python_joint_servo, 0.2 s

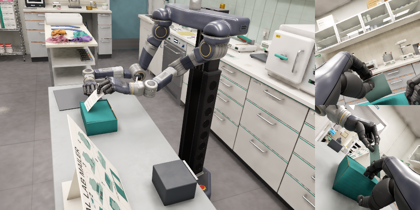R joints 33 28 -25 62 97 -83 -93, 533 -120 911, 24 71 -67, 19 64 75, 45, tips 15 17 125, 23 76 125, 7 78 125, -10 40 66, -21 39 59. L joints -89 53 109 101 54 -44 -90, 547 -19 1012, 72 -45 -53, -60 -1 -80, 0, tips 16 -38 124, 23 -50 124, 7 -50 124, -10 -43 56, -22 -42 51. Torso joints 609. Base. Camera 982 1011 1519, -54 -71 -46, -82 57 7
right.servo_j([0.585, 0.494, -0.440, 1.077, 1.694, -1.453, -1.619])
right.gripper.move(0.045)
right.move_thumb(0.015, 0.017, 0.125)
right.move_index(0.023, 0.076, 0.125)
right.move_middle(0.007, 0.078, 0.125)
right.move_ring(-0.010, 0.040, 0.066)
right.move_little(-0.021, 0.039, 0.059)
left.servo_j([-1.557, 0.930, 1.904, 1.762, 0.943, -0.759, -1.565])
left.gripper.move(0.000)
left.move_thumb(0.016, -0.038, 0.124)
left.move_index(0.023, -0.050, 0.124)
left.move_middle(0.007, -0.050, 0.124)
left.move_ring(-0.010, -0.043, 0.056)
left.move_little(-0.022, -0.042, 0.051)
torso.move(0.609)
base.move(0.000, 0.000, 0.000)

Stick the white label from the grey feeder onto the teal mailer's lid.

right.servo_j([0.581, 0.496, -0.449, 1.055, 1.664, -1.441, -1.617])
right.gripper.move(0.030)
right.move_index(0.023, 0.073, 0.125)
right.move_middle(0.006, 0.050, 0.116)
left.servo_j([-1.542, 0.875, 1.900, 1.752, 0.932, -0.827, -1.589])
left.move_thumb(0.016, -0.047, 0.121)
left.move_index(0.021, -0.044, 0.122)
left.move_middle(0.006, -0.046, 0.122)
